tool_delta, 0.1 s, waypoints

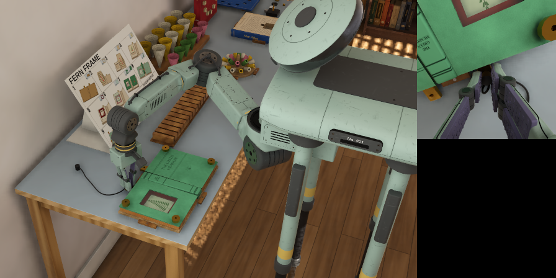R -233 1189 1236, -1 100 0, -70 0 -72, 13. Base. Camera 1220, 1 63 77, 100 -1 0

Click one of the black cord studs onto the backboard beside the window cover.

R499499500500500500494 B500501500
